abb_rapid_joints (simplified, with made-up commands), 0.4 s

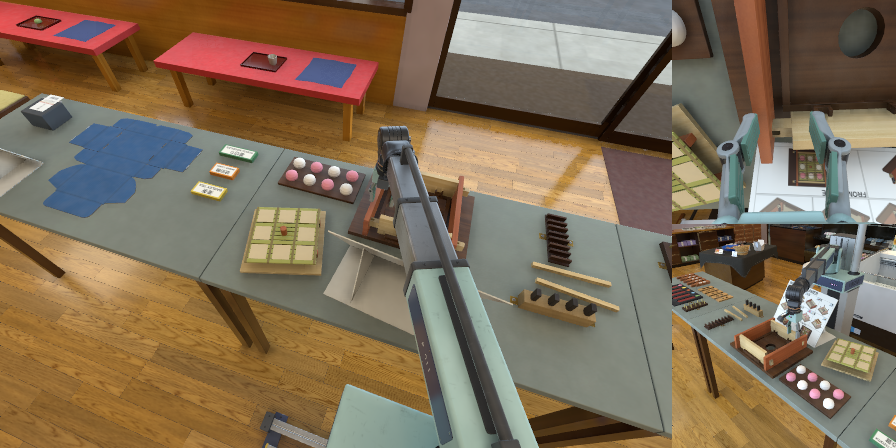R joints -23 87 137 126 0 -86 24, 715 284 126, 0 0 -100, -2 -100 0, 51. Torso joints 704. Base. Camera 25 195 886, 57 20 -79, 33 -94 0
MoveAbsJ [-23.0,86.8,136.9,126.3,0.1,-86.5,24.0], v10, fine, tool0;
g_MoveTo 51.3;
Set_torso [703.6];
Set_base [0.0,0.0,0.0];

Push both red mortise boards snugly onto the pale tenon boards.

MoveAbsJ [-23.1,85.6,126.9,116.4,0.2,-85.7,24.1], v100, fine, tool0;
g_MoveTo 91.6;
Set_base [0.0,-0.1,0.0];
